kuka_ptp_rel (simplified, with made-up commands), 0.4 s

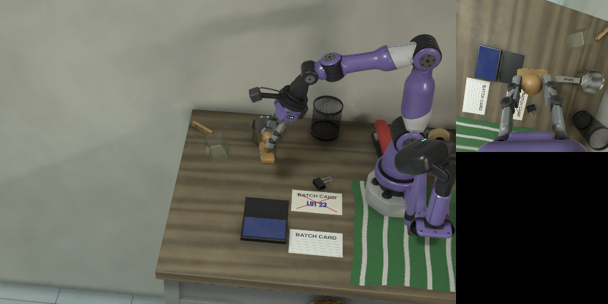R joints -7 -5 114 3 49 -14, 327 28 191, 39 1 -92, 28 -95 11, 30. Camera 295 1417 1358, 7 -75 -66, -99 -11 1

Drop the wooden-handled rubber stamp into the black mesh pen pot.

PTP_REL {A1 14.93, A2 -10.53, A3 7.84, A4 1.28, A5 2.47, A6 -4.02}
GRIP(26.5)
